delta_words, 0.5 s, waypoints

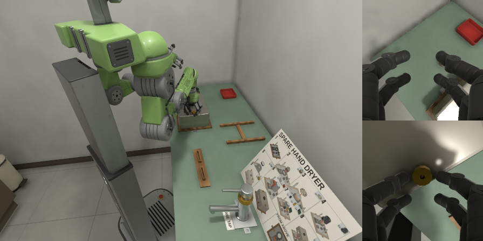R 17 677 1036, 0 100 0, 88 0 -48, 35, tips 18 -25 146, 18 26 146, -18 25 146, -18 -25 146. L -61 489 1402, 44 71 55, 79 0 -62, 34, tips 19 25 146, 18 -25 146, -18 -25 146, -18 25 147. Base. Camera 807, -5 58 82, 100 8 0

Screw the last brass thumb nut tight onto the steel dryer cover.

R right 4 up 46 near 3 cw 1 close 1t500500500i500500500m500500500r500500500 L right 0 tipaway 0 open 1i500500500m500500500r500501500 B500500500
